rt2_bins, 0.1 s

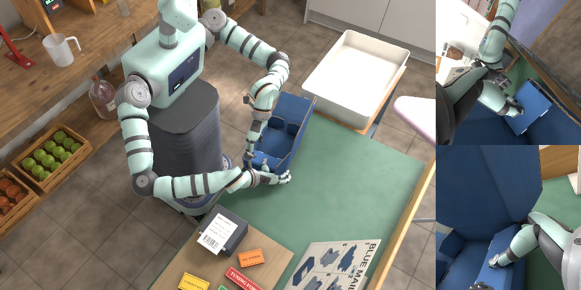R 596 -88 62, -16 88 -44, 98 8 -20, 78, tips 13 -7 103, 17 79 106, 4 90 105. L 513 -97 128, 18 2 -98, -15 99 0, 53, tips 13 -7 105, 18 -72 106, 4 -72 105. Base. Camera 884 -719 1175, -38 43 -82, 80 59 -6

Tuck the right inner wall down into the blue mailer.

0 128 128 128 128 128 128 14 128 128 128 128 129 128 128 128 128 128 128 128 128 128 128 87 128 128 128 128 128 128 128 128 128 128 128 128
